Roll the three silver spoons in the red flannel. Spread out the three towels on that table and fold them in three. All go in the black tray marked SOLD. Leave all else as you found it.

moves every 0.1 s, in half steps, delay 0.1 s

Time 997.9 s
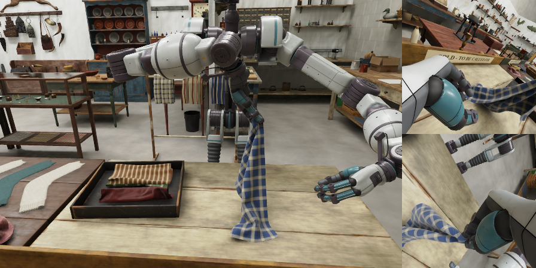C521 R545569464549576458510543590000t515550653i530559654m505566655e426529518 L594616434424547545550499586030t521467653i530417654m506417655e672567539

R505502506498492510500 L501498497500502500500
Le499494494
L500500500
hold
hold
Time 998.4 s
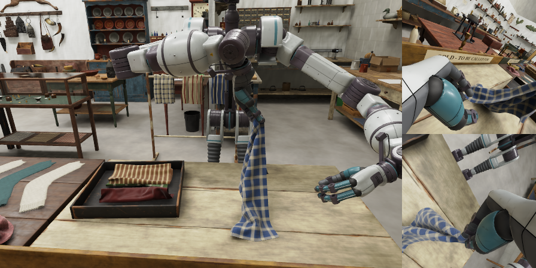C521 R546569466546579460501545589000t515550653i530559654m505566655e429527516 L594616433424547545551500586030t521467653i530417654m506417655e671566538

hold
hold
hold
hold
hold
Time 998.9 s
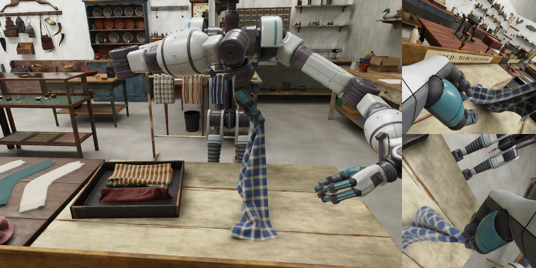C521 R546569466546579460502545589000t515550653i530559654m505566655e429527516 L594616433424547545551500586030t521467653i530417654m506417655e671566538

hold
hold
hold
hold
hold
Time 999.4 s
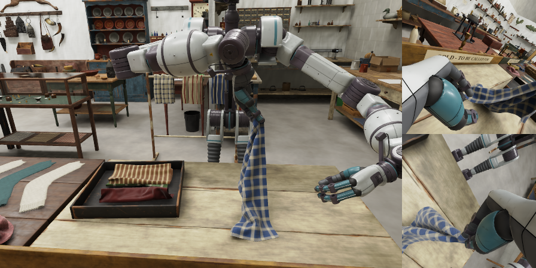C521 R546569466546579460502545589000t515550653i530559654m505566655e429527516 L594616433424547545551500586030t521467653i530417654m506417655e671566538

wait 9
L498500501
L493500508500498500500
L486500518501496502500
L483500524499494503500
L479500530499492503500
L476500534501492502500
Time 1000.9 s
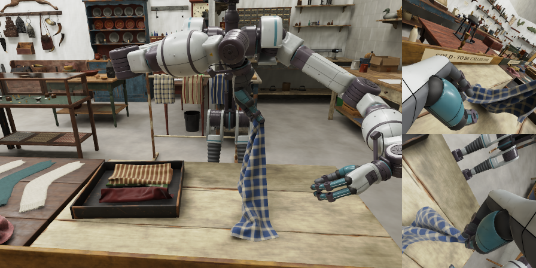C521 R546569466546579460502545589000t515550653i530559654m505566655e429527516 L592616436423546544550500587030t521467653i530417654m506417655e674567541

L473500535502492504500
L471500536502490504500
L469502537502490504500e526494534
L472500538502490504500
L472500538502492504500
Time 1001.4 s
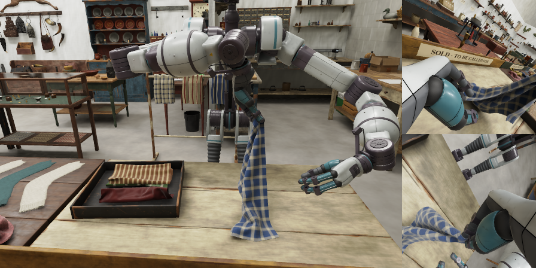C521 R546569466546579460502545589000t515550653i530559654m505566655e429527516 L584616446418544537541500591030t521467653i530417654m506417655e681567551

L472502538501492502500
L472500534501492502500
L475500530502492504500
L476502529502494504500
L481502525501494502500
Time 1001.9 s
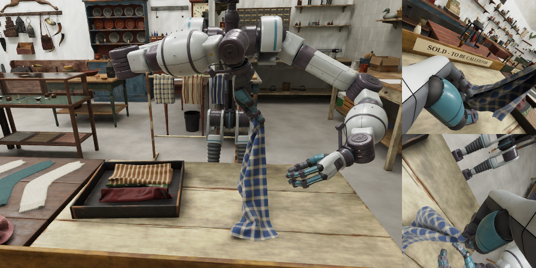C521 R546569466546579460502545589000t515550653i530559654m505566655e429527516 L576616455415542531534500594030t521467653i530417654m506417655e686566558

L486500518
L492500511498498501500
hold
hold
hold
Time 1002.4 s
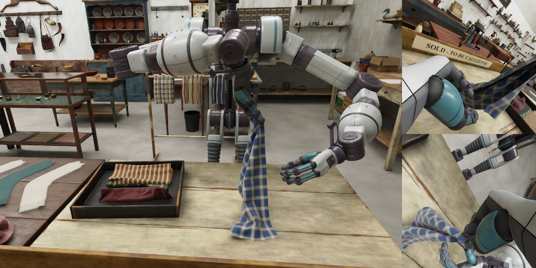C521 R546569466546579460502545589000t515550653i530559654m505566655e429527516 L573616459413541528531500595030t521467653i530417654m506417655e688566561

L495500503
L487500504
L481502507
L477502507e498496492
L475502508
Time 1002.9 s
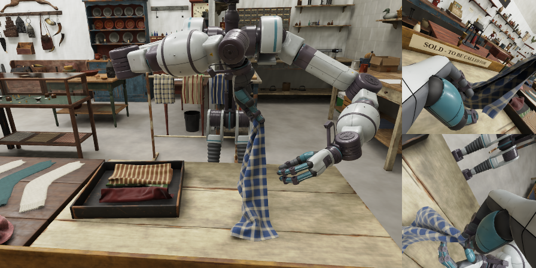C521 R546569466546579460502545589000t515550653i530559654m505566655e429527516 L570616460413541528531500595030t521467653i530417654m506417655e687566561

L477500507
L476502510
L475500508
L473502509
L473504509
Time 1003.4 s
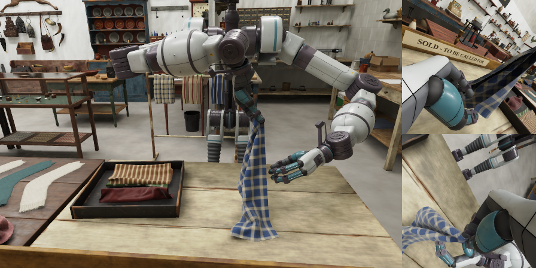C521 R546569466546579460502545589000t515550653i530559654m505566655e429527516 L564616462413541528531500595030t521467653i530417654m506417655e686566559

L471504510
L471504510
L475504508
L480502505
L490502503
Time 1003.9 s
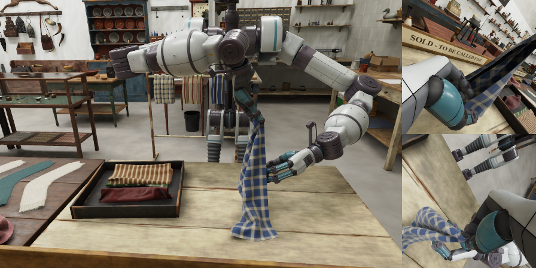C521 R546569466546579460502545589000t515550653i530559654m505566655e429527516 L556617465413541528531500595030t521467653i530417654m506417655e684568557

hold
hold
hold
L498500501t500495500i500502500m500504500
L496500502t500494500i500504500m500505500
Lt500494500m500505500
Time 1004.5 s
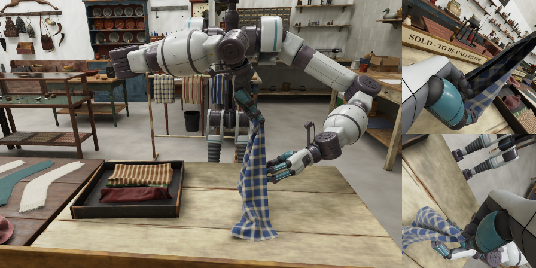C521 R546569466546579460502545589000t515550653i530559654m505566655e429527516 L555618465413541528531500595026t521465653i530418654m506418655e684568557

Lt500495500i500504500m500505500
Lt500495500i500504500m500505500
Lt500495500i500504500m500505500
Lt500495500i500504500m500505500
Lt500495500i500504500m500505500
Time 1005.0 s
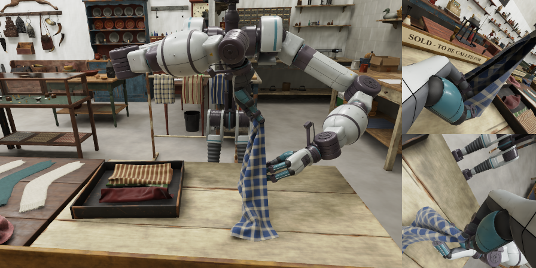C521 R546569466546579460502545589000t515550653i530559654m505566655e429527516 L555618466413541528531500595012t521457653i530424654m506425655e684568557

Lt500495500i500504500m500505500
Lt500495500i500504500m500506500
Lt500495500i500504500m500506500
Li500505500
Lt500496500i500505500m500504500
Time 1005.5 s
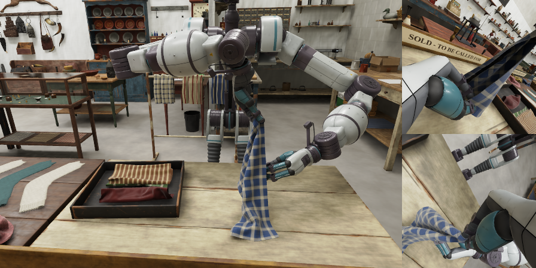C521 R546569466546579460502545589000t515550653i530559654m505566655e429527516 L555618466413541528531500595000t522450654i530430655m506435655e684568557

Lt500495500i500505500m500505500
Lt500494499i500507499
Lt500497499i500508499
Lt500490497i500507498m501504498
Lt501481493i499511495m501506496
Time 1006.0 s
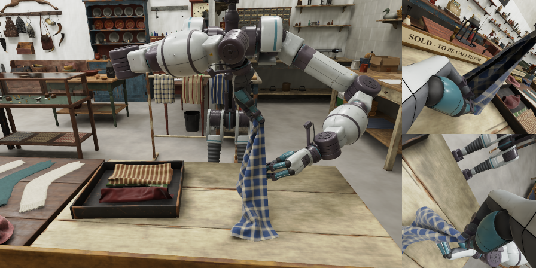C521 R546569466546579460502545589000t515550653i530559654m505566655e429527516 L555618466413541528531500595000t521451655i530434656m505438656e684568557

Lt503472490i499516493m501508495
Lt503471488i499518492m501509495
hold
R497498499501502497500 L501498497
R495498498503506492500 L506492495t502473489
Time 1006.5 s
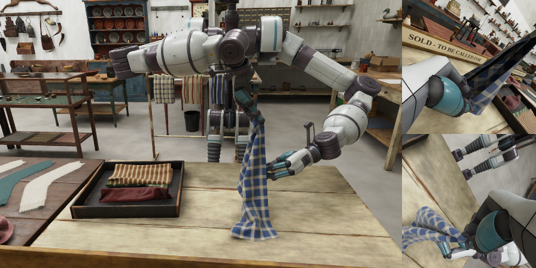C521 R546569466546579460502545589000t515550653i530559654m505566655e429527516 L555618466413541528531500595000t522448654i531433656m506439654e684568557

R489498496506512488500e476510514 L511488495
R485500496506516486500e469512519 L513486494
R483498497506516484500 L514486493
R483498497506518481500 L516484492
R482498495508520480500 L518482491
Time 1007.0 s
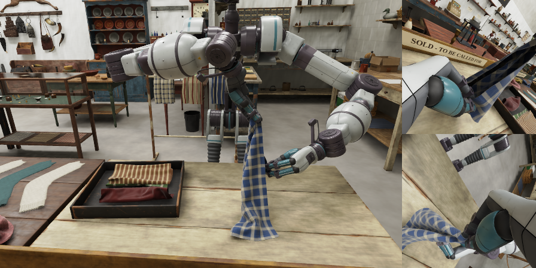C521 R543568465551575457518539590000t515550653i530559654m505566655e423530520 L558614464413541528531500595000t522448654i531433656m507439655e685566557

R482498495508520480500t508515496 L517480489e508482498
R483498493508520480500t507514497 L519480489
R484498494510522480500t507514496 L519478489
R484498494510522480500m501494497 L517480489
R485496492512522479500 L516474488499500498500
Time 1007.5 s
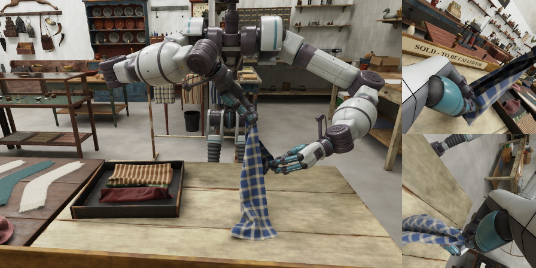C521 R539567463554570453540527587000t515550653i530560654m505566655e414538528 L563609461413541528531500595000t522448654i531433656m507439655e687562557

R485496492515520477500 L515470486497498495500
R484498490516522474500t507515496e475528530 L516466483496498491500
R486496489516522474500t507517495i499491496 L517464485495498489500
R486494489518522478500t508519494i499489496m501493497 L514462484494496487500
R488494490520522481500t508522492i499487495m501492496 L514464484493496486500
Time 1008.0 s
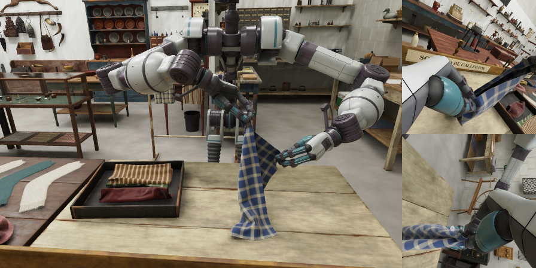C521 R535566460559564451563502578000t515550653i529560654m505566655e407545536 L568600457416548525529501596000t522448654i531433656m507440654e690555556

R491494491519524484500t508520493i500489495 L513464485493498486500
R492496488517524489500t507513496i500493497m500495497 L513466485496498487500e511454490
R492492488518524496500 L511466486494496487500e509456491
R495490489519526498500 L509468487494496487500e505462493
R497488488520530499500 L509468487494498487500e505466493
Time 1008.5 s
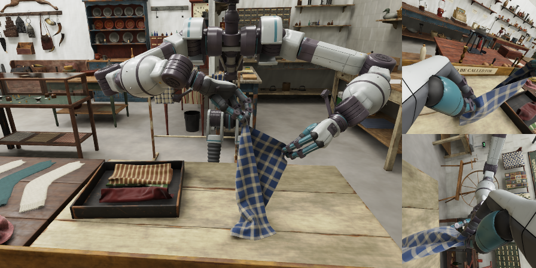C521 R532564457554567449578482560000t516551653i530562654m505566655e403548541 L571592452422560519527504596000t522448654i531433656m507440654e693543553

R497490488521530501500t507514496i499491497m501494498 L509468487494498487500
R497492488519530502500t507516495i499489496m501493497e487464500 L507470488493498486500
R497488488516530501500t507515495i499490496m501494497e488458499 L506468488493498486500
R497490488516528501500t507517495i499489496m501494497e492462497 L506472488494496487500
R497494490516524501500t507520493i499488495m501493496e495470498 L506480490495496489500
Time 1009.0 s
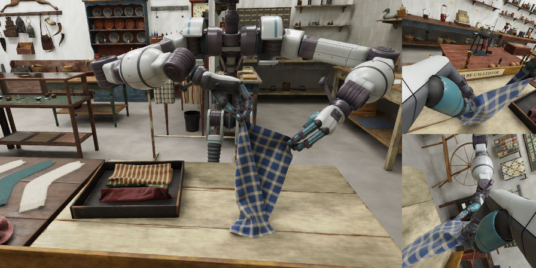C521 R530562454539577449591474532000t516549653i530560654m505565655e400539541 L573584449430570514525506597000t522448654i531433656m507440654e694534552

R498492492513520500500t507522492i499487494m501492496e496472497 L505478491496498491500
R497494495506514499500t508524491i499485494e497480499 L505486496
R497502499t507522492i499486494
R499498498500500500500t506515495i500490496m500494497 L502498499
Rt506513496i500492497m500495498
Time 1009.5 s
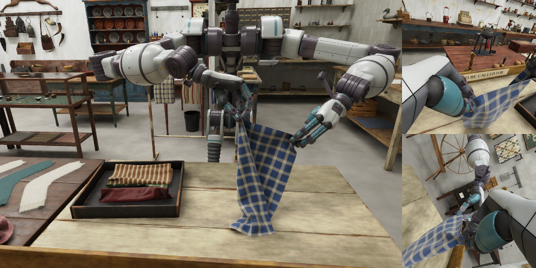C521 R530561453533581451594472518000t516550653i529562655m506566655e399533540 L574580447433574511524507597000t522448654i531433656m507440654e694532551

hold
L500502500
hold
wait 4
R499494494504508498500 L501488493497498495500
R500488487507518497500 L502476486495498489500
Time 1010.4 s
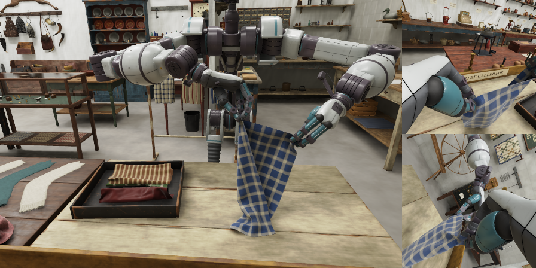C521 R530561452533581451594472518000t516550653i530562655m505566655e400533540 L574580447433574511524507597000t522448654i531433656m507440654e694532551

R500482482509524496500t506515496i499491497 L505464482494498487500
R501484479509528496500t507517495i499489496m501494497 L506462479493496486500
R501480475511530495500t507520494i499488495m501493497 L504458476491496482500
R503480474511532495500t507522492i499486494m501492496e506460488 L505454473490496480500
R502478472511534495500t507524491i498485494 L505454473490496480500
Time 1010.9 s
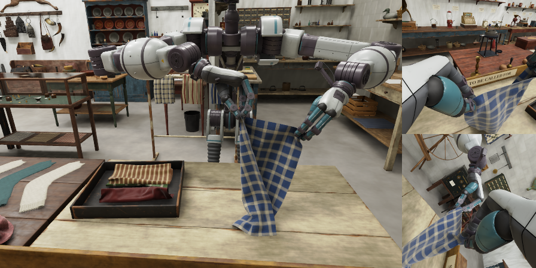C521 R530557447526584452594468494000t516550653i530562655m505565655e400527538 L576572442443582504522511597000t522448654i531433656m507440654e693528548

R502476472511536495500t507526490i498483493m501491495 L505452473490494480500
R502478472513536494500 L505452473491494482500
R502476472510536493500 L503456474491496482500
R501478470508536494500 L503462474491496482500e485478474
R502480472508534494500 L500462473491496482500
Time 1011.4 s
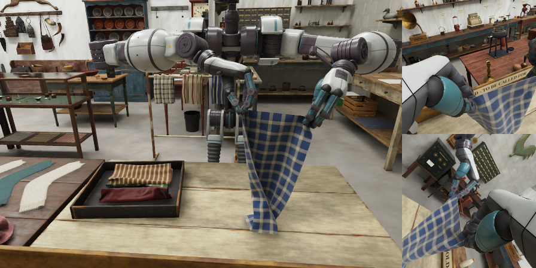C521 R530551440515588455585465460000t517551653i532561654m506565655e403521534 L578560434458590495521515597000t522448654i531433656m507441654e690524542

R501482475506534495500 L499464476492496484500
R501480475505534493500 L499466476493498486500
R503480474505536493500e526502481 L499470476492498484500
R500480473504536494500e529500477 L495470476492496484500
R500478473503538492500e531502476 L497468475493496486500
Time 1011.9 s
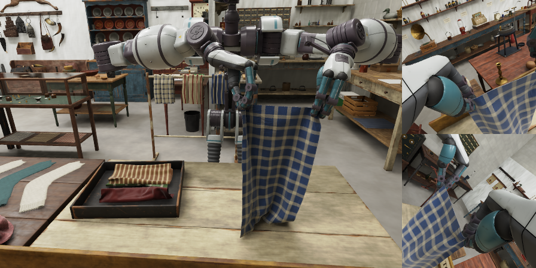C521 R529546432507590458565464433000t517551653i532561654m506565655e409523529 L578551427472595487520519596000t522447654i531433656m507441654e685519536

R500484473505538491500e534506474 L499474474495496485500
R502480472503536492500e536500474 L499470474493496486500
R503482474503536492500e539498475 L499474476493496486500
R502484477503536492500e539498475 L499476476493498486500
R502480477501534493500e539494475 L498472479492498488500
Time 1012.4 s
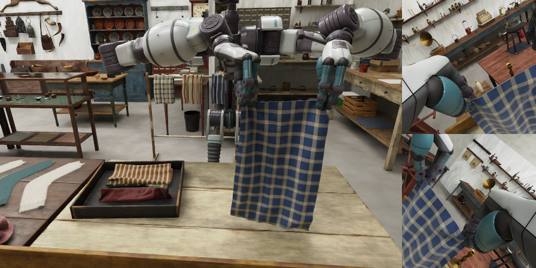C521 R529541425501592460535462414000t517551653i532561654m506565655e418523522 L578543420486597480520522595000t522447654i531433656m507441654e680515529

R501486479502530495500e537494475 L498480481495498489500
R501488479503526496500 L498482481496498491500
R500488482503522496500t506523491i497486494m501492496 L498482483496498491500
R501492488501518497500t506524491i497485494 L498486487497498493500
R499494494499512498500t505518494i498489495m500494497
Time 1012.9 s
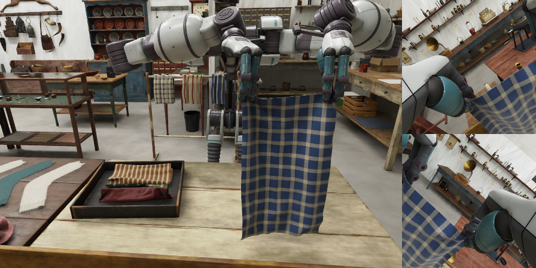C521 R529536419497593462509463408000t518551653i531561654m506565655e427521516 L578537414495597475521525595000t522447654i531433656m507441654e675512524

Rt505513496i499492497m500496498 L500496500
R501500502
hold
hold
hold
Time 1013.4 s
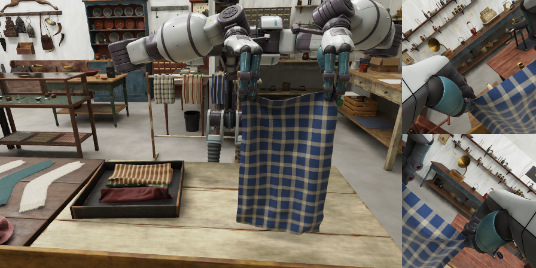C521 R529536419496593462504462407000t517551653i531562655m506565655e429521515 L578536413497597474520526594000t522447654i531433656m507441654e675512523

hold
hold
hold
hold
hold
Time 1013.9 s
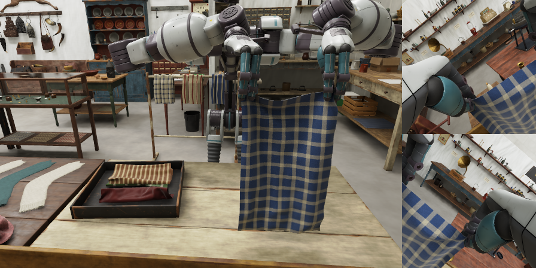C521 R529536419496593462504462407000t517551653i531562655m506565655e429521515 L578536413497597474520526594000t522447654i531433656m507441654e675512523

hold
hold
hold
hold
hold
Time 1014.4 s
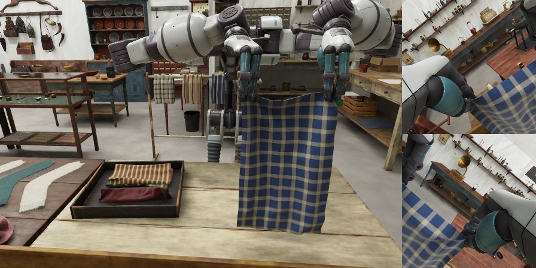C521 R529536419496593462504462407000t517551653i531562655m506565655e429521515 L578536413497597474520526594000t522447654i531433656m507441654e675512523

hold
hold
hold
hold
hold
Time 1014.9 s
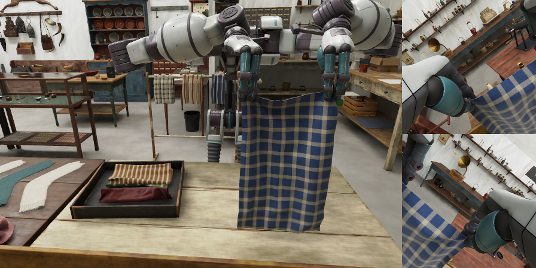C521 R529536419496593462504462407000t517551653i531562655m506565655e429521515 L578536413497597474520526594000t522447654i531433656m507441654e675512523

hold
hold
hold
hold
R496514502 L498514501
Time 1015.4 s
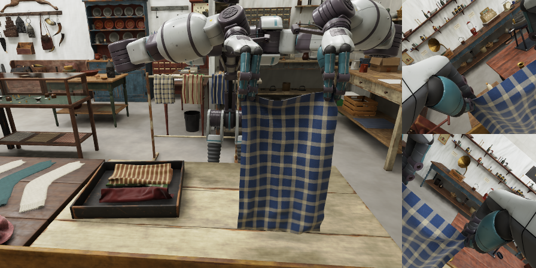C521 R529536419496593462504462407000t517551653i531562655m506565655e429521515 L578536413497597474520526594000t522447654i531433656m507441654e675512523

R493530503 L497530504
R489542505 L496542506
R488544508e484518512 L495542507
R490544512 L495546509
R493546512 L499546512
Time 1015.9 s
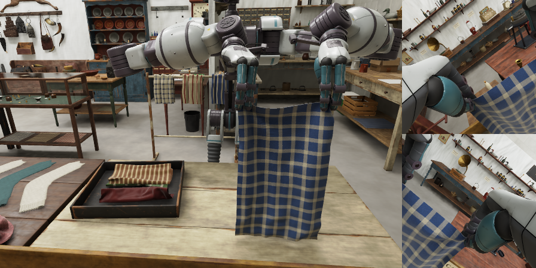C521 R527544420496593462504462407000t517551653i531562655m506565655e427525517 L577544414497597474520526594000t522447654i531433656m507441654e675515524

R495546518 L502546517
R498540523 L502540523e513510514
R500538531 L503538530e518506518
R500540538 L503540538
R499538545e485516514 L504538545
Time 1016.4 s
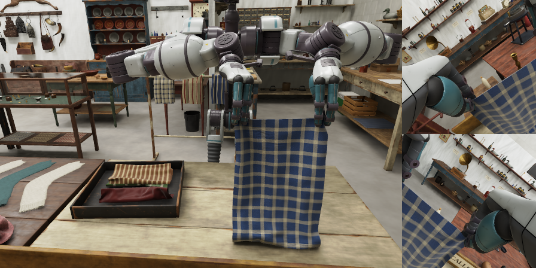C521 R526554424496592462504462407000t517551653i531562655m506565655e423532520 L578555419497597474520526594000t522447654i531433656m507441654e678519527

R501538548e485516514 L503538547
R503538547e486520513 L506540548
R504546549e488526512 L506546548
R503544547e491526513 L505544547
R505546547e491526513 L505546547
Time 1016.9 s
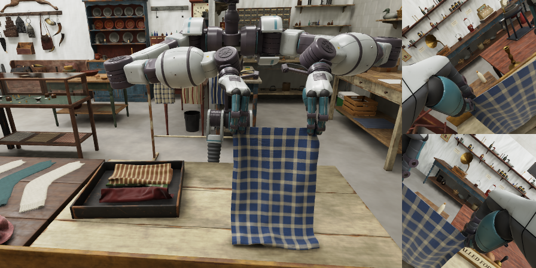C521 R527566438496592462504462408000t517551653i531562655m506565655e419538524 L579567432497597474520526594000t522447654i531433656m507441654e684523535

R506550548e493528512 L504548549
R505550551e494530514 L505552551
R504552554e494532514 L505552551
R506552553e494532516 L506552553
R505556556e494536516 L505556556
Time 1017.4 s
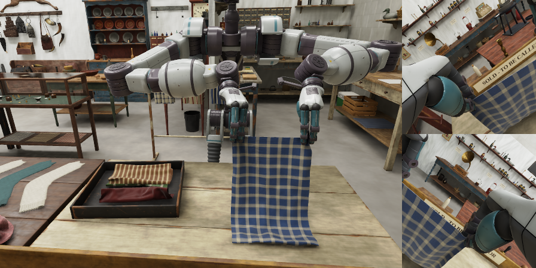C521 R528579452496592462504462408000t517551653i531562655m506565655e417546528 L581580446497596474520526594000t522447654i531433656m507441654e689527542

R505552556e496532515 L507554555
R505556556 L505558556
R506552553 L506552553
R506552553 L506552553
R506554553e499532516 L506554553
